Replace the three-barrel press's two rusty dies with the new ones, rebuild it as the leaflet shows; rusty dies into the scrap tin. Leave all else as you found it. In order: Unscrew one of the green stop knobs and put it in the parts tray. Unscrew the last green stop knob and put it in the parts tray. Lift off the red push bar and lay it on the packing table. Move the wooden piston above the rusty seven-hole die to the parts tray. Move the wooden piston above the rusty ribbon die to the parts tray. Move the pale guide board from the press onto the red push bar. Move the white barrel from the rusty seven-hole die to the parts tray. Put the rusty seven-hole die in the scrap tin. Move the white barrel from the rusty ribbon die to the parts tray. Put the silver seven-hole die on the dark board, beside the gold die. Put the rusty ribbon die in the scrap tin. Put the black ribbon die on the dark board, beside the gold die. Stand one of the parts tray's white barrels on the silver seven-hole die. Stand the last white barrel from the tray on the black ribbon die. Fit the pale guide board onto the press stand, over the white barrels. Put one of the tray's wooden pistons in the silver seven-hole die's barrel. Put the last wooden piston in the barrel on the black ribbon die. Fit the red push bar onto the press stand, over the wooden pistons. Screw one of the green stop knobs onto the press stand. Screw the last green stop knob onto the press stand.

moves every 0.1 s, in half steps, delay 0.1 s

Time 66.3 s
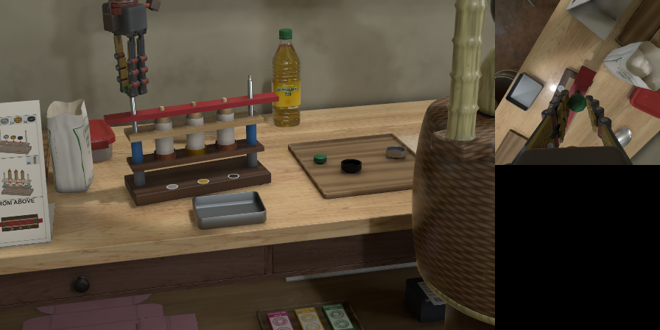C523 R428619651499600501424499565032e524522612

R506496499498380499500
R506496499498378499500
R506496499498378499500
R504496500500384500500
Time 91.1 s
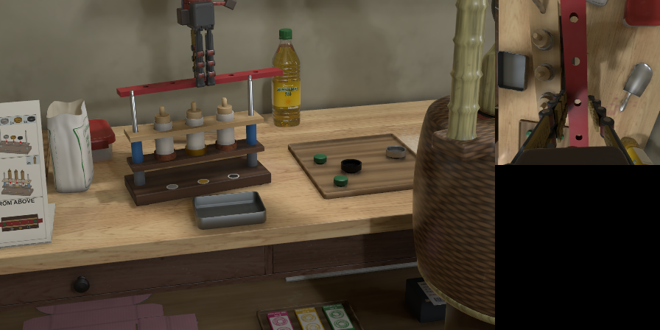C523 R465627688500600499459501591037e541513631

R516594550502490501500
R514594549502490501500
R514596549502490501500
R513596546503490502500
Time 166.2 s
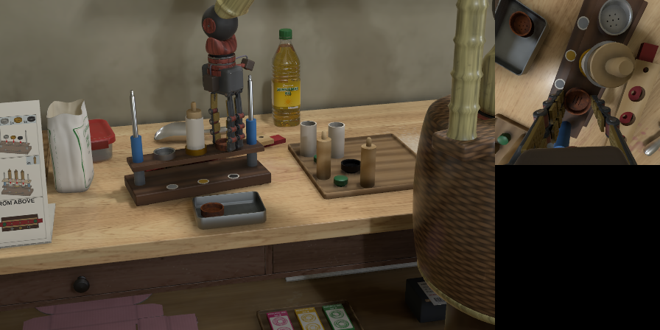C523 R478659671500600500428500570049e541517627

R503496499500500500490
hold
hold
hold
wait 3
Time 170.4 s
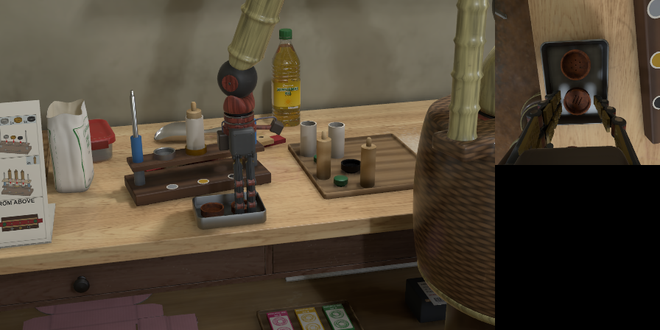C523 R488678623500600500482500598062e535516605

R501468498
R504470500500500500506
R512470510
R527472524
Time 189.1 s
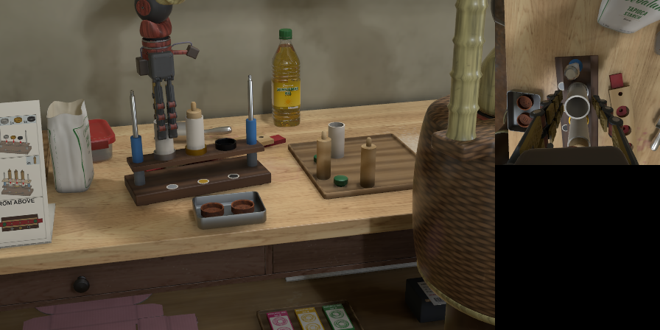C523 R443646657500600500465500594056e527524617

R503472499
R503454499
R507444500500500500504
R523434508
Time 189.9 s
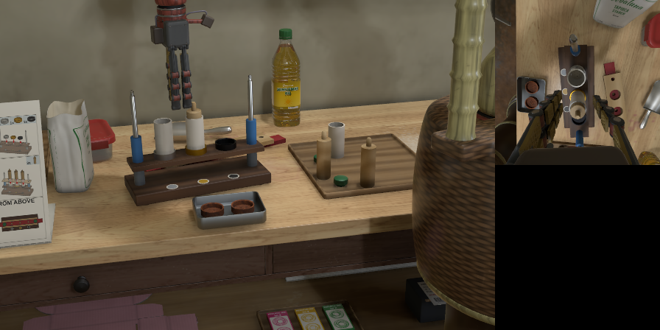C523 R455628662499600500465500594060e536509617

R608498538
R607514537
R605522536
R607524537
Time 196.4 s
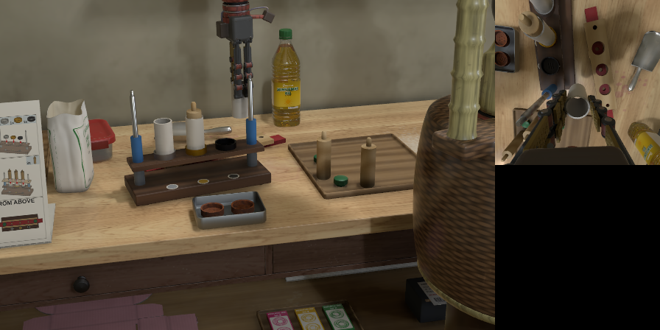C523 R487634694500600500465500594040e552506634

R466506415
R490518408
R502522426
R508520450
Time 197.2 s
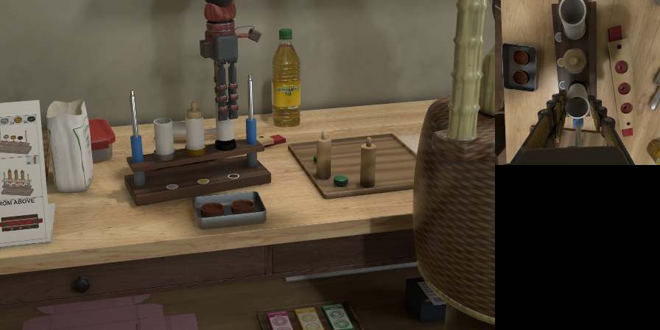C523 R478640671500600500465500594040e546505623

hold
hold
hold
R503504499
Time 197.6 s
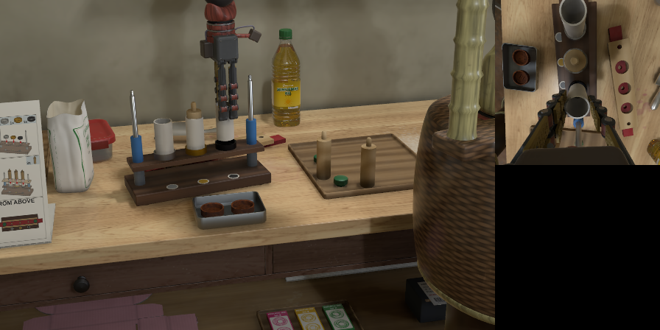C523 R478640671500600500465500594040e546505623

R502510501
R503514499
R503512499
R504506498
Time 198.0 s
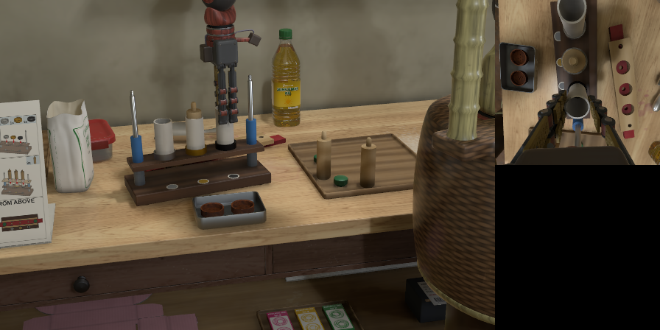C523 R478643671500600500465500594040e545506624

hold
hold
hold
hold
R503502499
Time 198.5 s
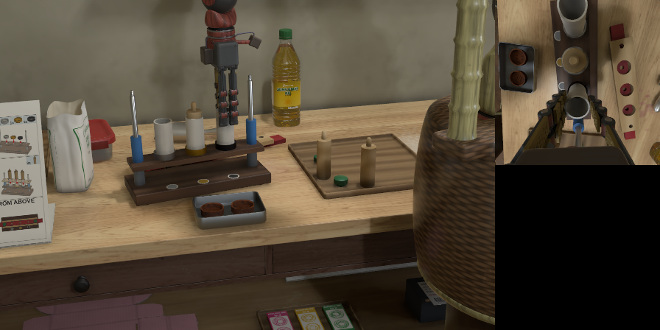C523 R478644671500600500465500594040e545507624

R506508499500500500516
R506506499
hold
hold
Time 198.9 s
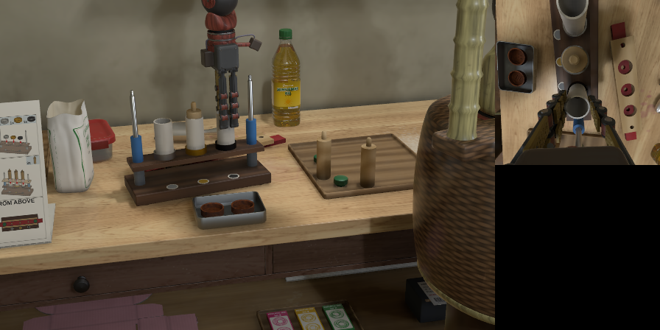C523 R478645671500600500465500594040e545508624

hold
hold
hold
hold
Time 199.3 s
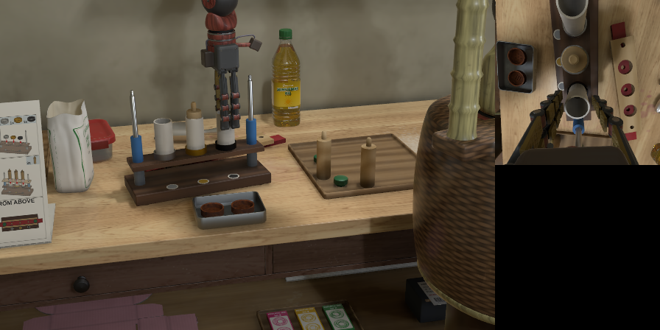C523 R478646671500600500465500594056e545508624

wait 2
R503486499
R503472499
R503454499
R503444502500500500530
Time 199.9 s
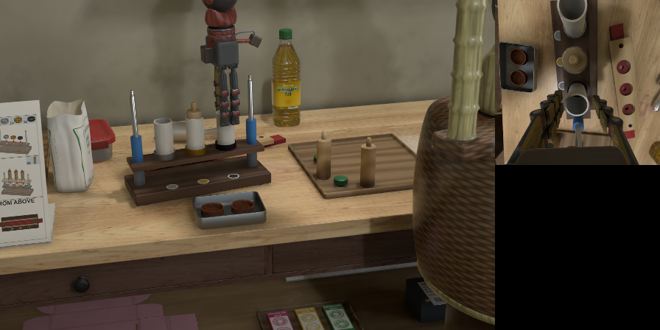C523 R478642671500600500465500594056e545506624

R499440521
R490444546500498500500
R484464570498494499500
R481490585498492499500
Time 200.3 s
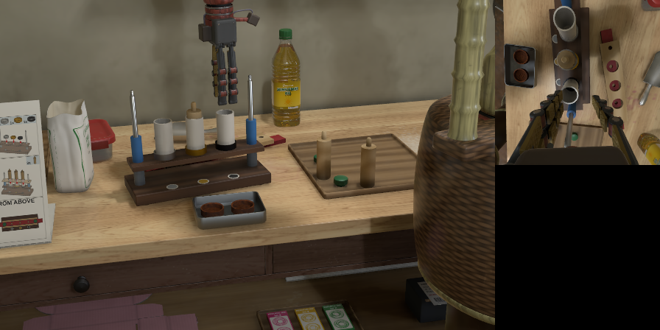C523 R477631677500600500463500593058e548502624

R481522590500492500500
R483542586502492501500
R486562574502490501500
R491574563502488501500
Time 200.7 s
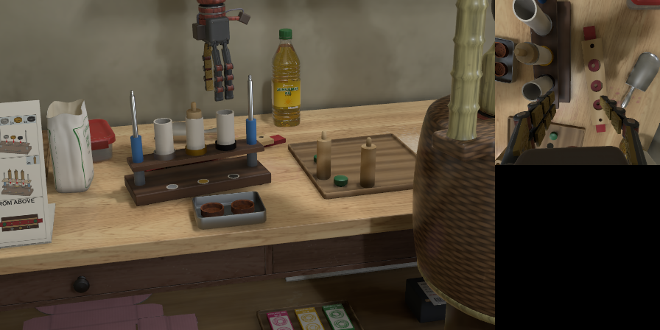C523 R472637696501600499458501591086e544515635

R493588552502488501500
R494592546503490502500
R497592538503492502500
R498588529502494504500
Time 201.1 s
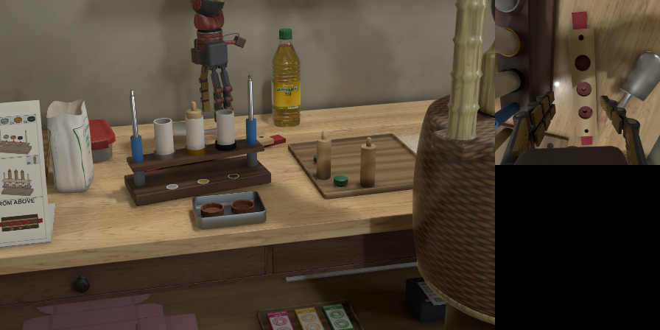C523 R470655707501600499451501587086e540535643

R499570516
R501548506
R503522499
hold
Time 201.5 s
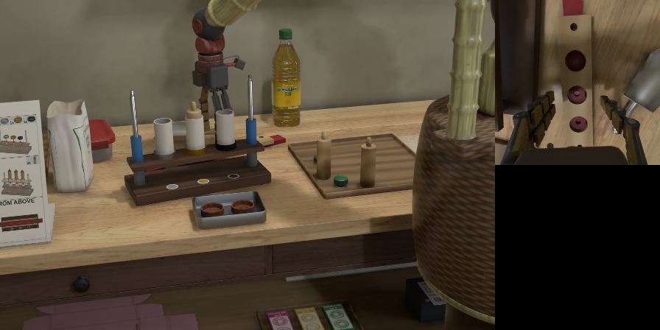C523 R469669711500600499449501586086e538549647

hold
hold
hold
hold
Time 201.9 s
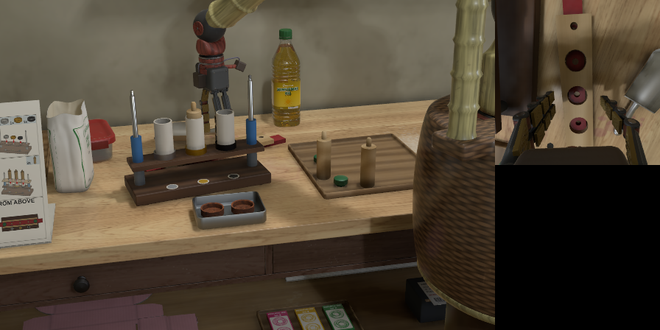C523 R469669711500600500449500586086e538550647

R503518499
R503540499
R504550498
R501540498
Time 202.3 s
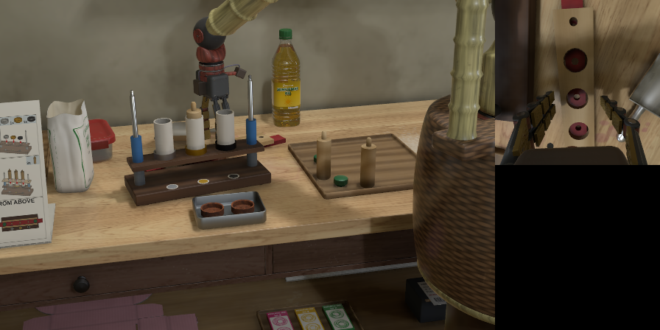C523 R469676711500600500449500586086e538554647

R502520497
hold
hold
R504494498500500500472
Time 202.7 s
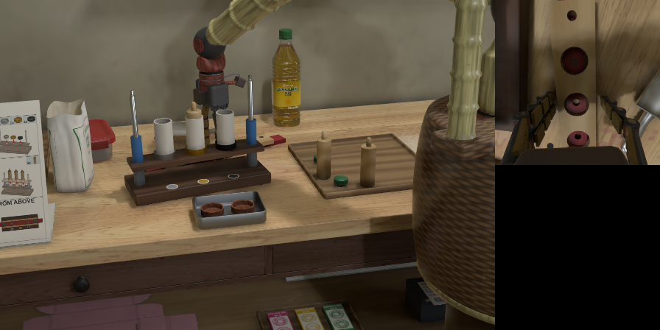C523 R469680711500600500449500586086e538559648

hold
hold
hold
hold
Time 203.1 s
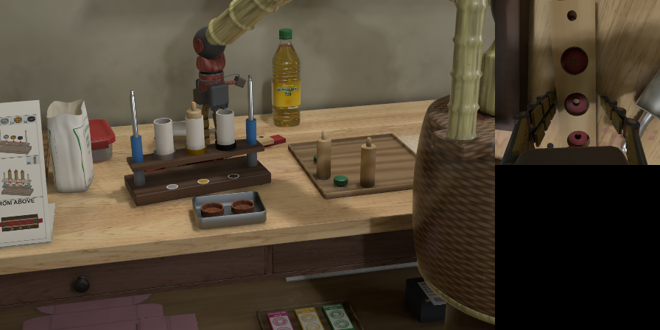C523 R469680711500600500449500586086e538559648

hold
hold
hold
hold
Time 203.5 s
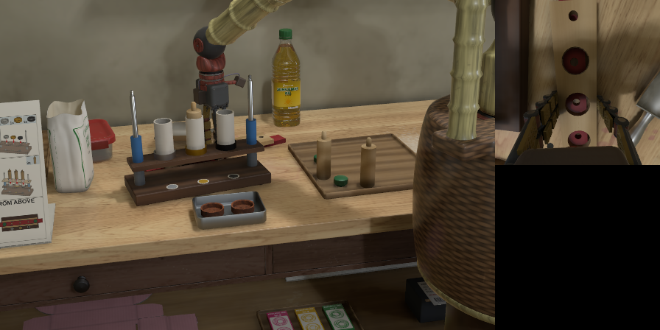C523 R469680711500600500449500586067e538559648

hold
hold
hold
R504476498
R503452495
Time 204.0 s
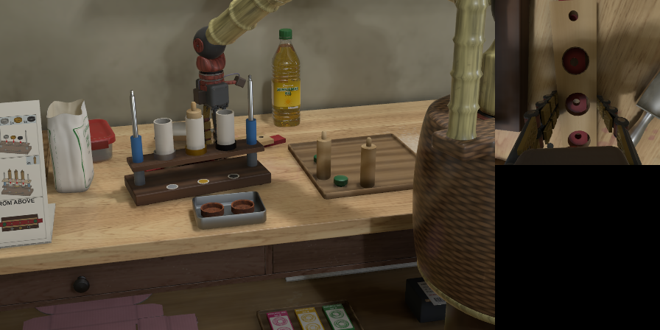C523 R469680711500600500449500586067e538559648

R501418484
R498398470500502500500
R495388459501506498500
R493388451499508497500
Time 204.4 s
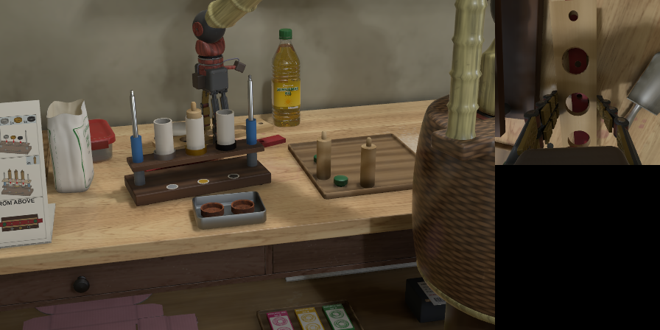C523 R469666708499600500450499586067e538545645

R493392448498510499500
R491394447498510499500
R492394445498510499500
R492394445498508499500
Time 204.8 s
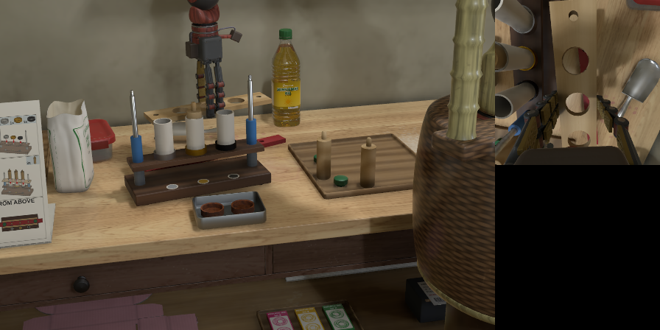C523 R467644697499600501456499590067e540525637

R491392442498508499500
R493396441498506499500
R490400434498506499500
R487412428498506499500
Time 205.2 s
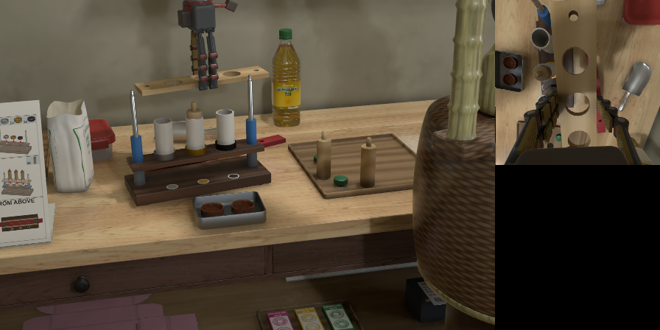C523 R465623685500600501461499592067e543509628

R487442420
R489474420498504499500
R491504435
R495516456
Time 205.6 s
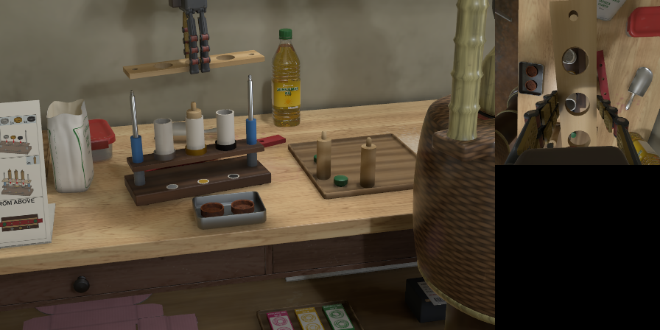C523 R462612672500600501463499593067e544499618

R500520478
R503512492
hold
hold
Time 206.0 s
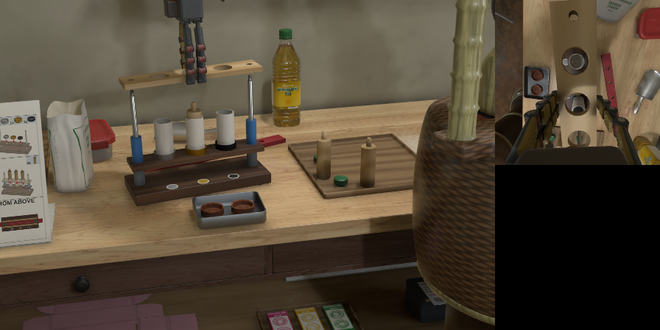C523 R460616664500600500464500593067e543500616

hold
hold
R503508499
R503520499
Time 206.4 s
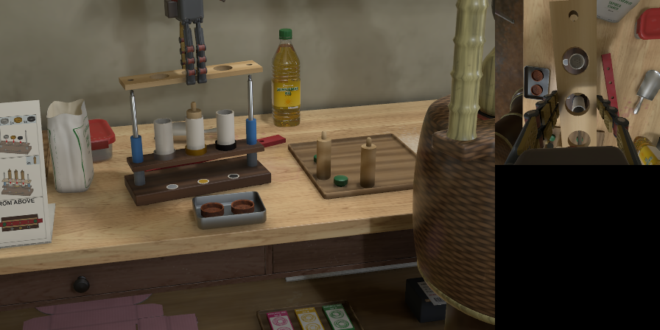C523 R461616664500600500464500593067e543499616

R503530499
R503532499
R504542498
R504552498
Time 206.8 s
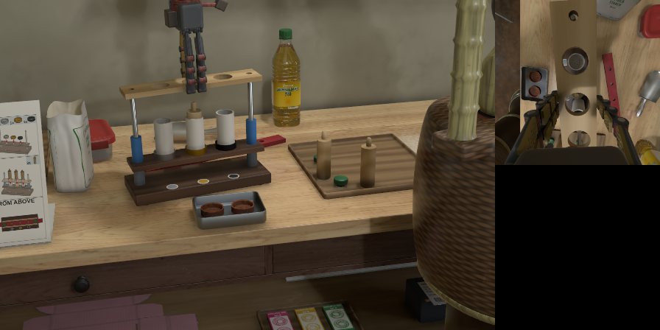C523 R460622664500600500464500593067e541503617

R504554498
R503548499
R503538499
R503528499
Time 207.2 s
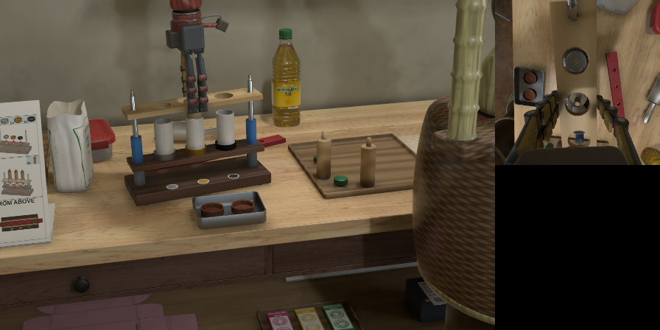C523 R460634664501600500464501593067e538509619

R504520498
R504516498
R503508499
hold
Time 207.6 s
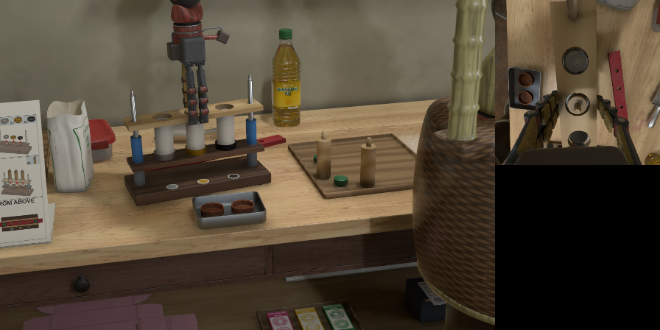C523 R460640664500600500464500593067e537512620

hold
hold
hold
R503508499
R503522499
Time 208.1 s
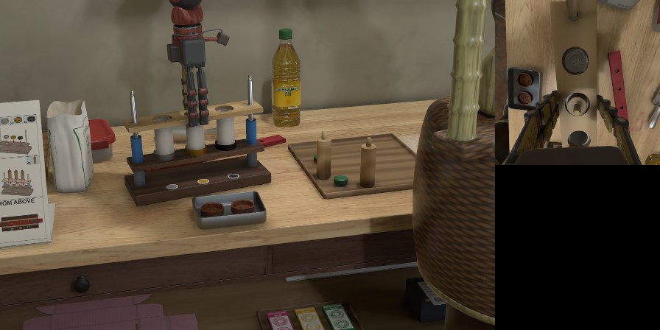C523 R460640664500600500464500593067e537512620

R504528498
R504522498502500501516
R503510499
hold
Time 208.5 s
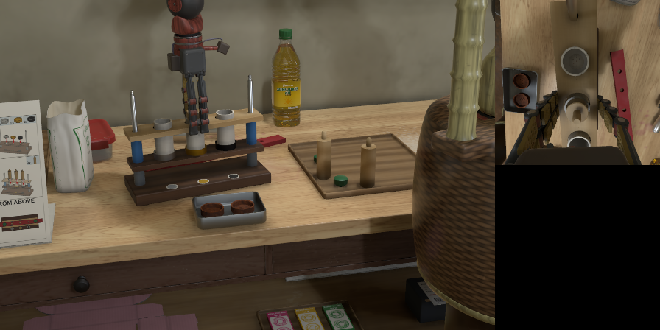C523 R460646664500600500464500593067e535515620

hold
hold
hold
hold
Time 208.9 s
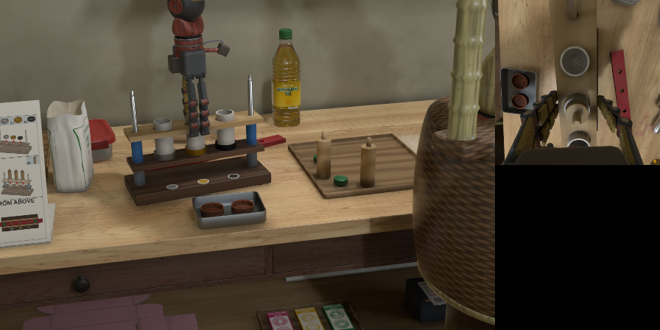C523 R460646664500600500464500593077e535516621

hold
hold
hold
R504474498
R504450498500500500469
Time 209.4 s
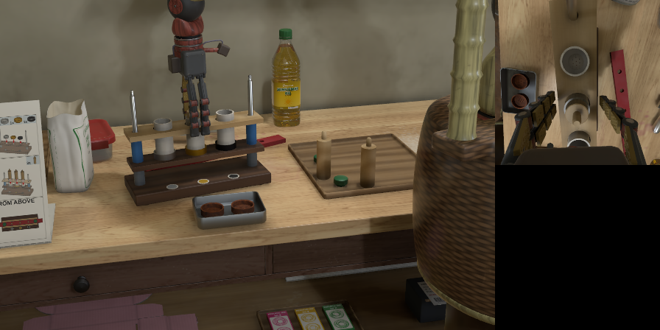C523 R460646664500600501464500593083e535515621

R507416497
R517400496
R532394494
R550406489498500499500
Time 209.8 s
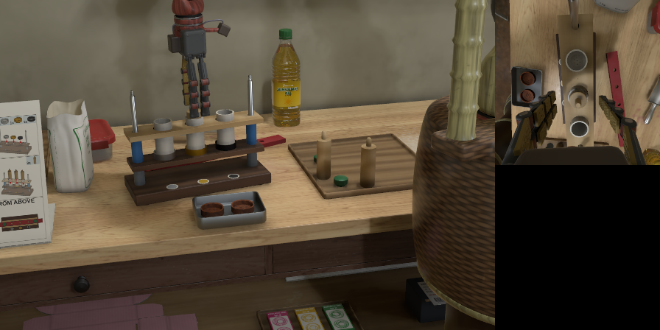C523 R461632663500600501464499593078e540506618

R572434484
R587462482
R604488478
R610502475
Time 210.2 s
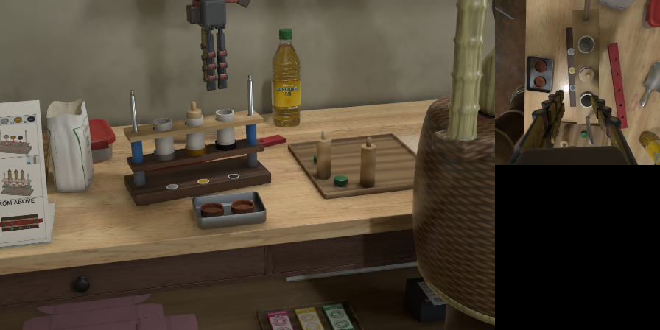C523 R475618661499600501464499593052e552491614

R614514473
R615516476
R613522482
R612528491
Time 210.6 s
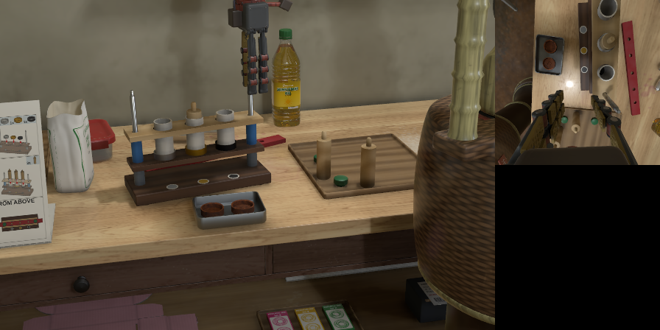C523 R498621656499600500464499593052e564482610

R612534495
R613534498
R612536500
R609538500
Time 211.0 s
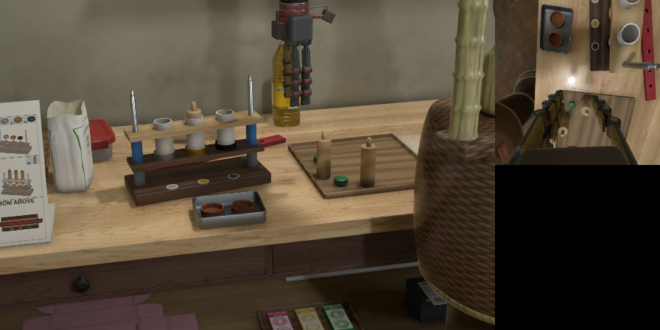C523 R518627655499600500464500593052e574479610

R608540502
R608542502
R606542501
R599542501
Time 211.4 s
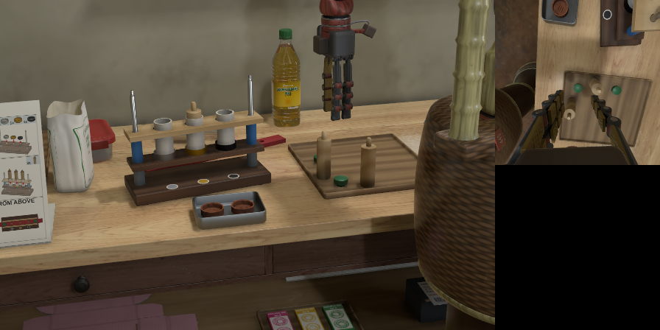C523 R544637655499600500464500593052e582479613

R578536500
R554526501
R526518500
R510512499
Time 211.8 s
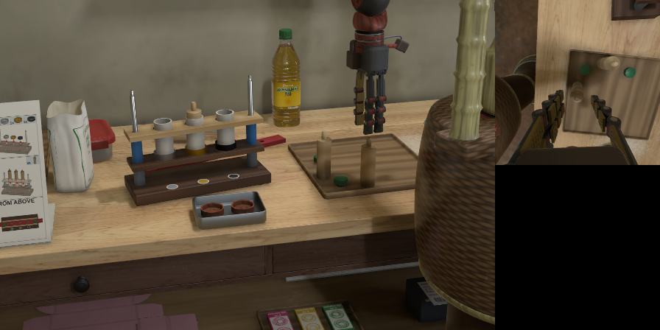C523 R559645655500600500464500593052e587482618

hold
hold
hold
hold
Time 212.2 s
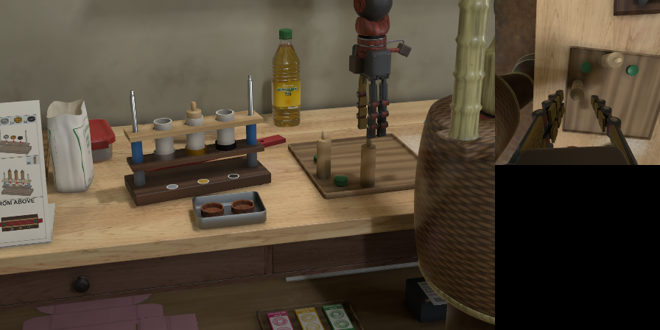C523 R561647656500600500464500593052e586483619

R503522499
R500546500
R500554500
R500542500
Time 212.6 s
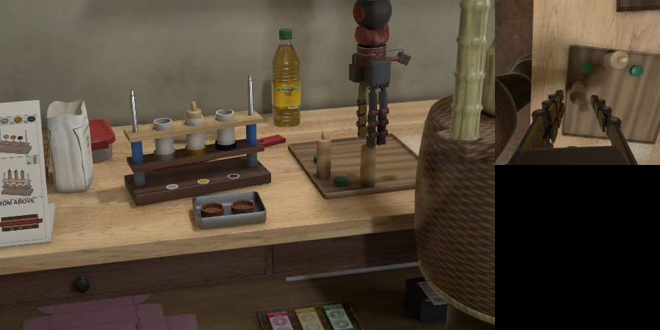C523 R561654656501600500464500593052e584486622

R504524498
hold
hold
R504496498499500502472
